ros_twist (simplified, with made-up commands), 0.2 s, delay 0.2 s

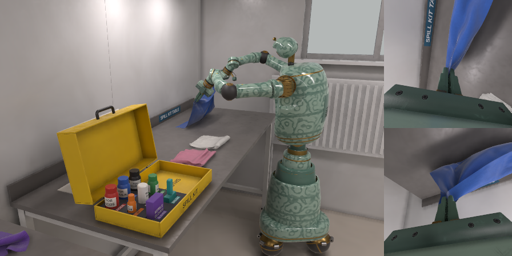R 620 -124 242, 57 0 -82, 8 100 6, 3. L 634 200 201, 60 0 -80, -80 -1 -60, 3. Base. Camera -260 2138 667, 41 -86 -30, -90 -43 -1

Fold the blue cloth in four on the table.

right_twist: {linear: {x: -0.119, y: 0.000, z: -0.091}, angular: {x: 0.00, y: 0.24, z: 0.00}}
right_gripper: {position: 0.002}
left_twist: {linear: {x: -0.108, y: 0.000, z: -0.076}, angular: {x: 0.00, y: 0.23, z: 0.00}}
left_gripper: {position: 0.000}
cmd_vel: {linear: {x: 0.000, y: 0.000}, angular: {z: 0.00}}
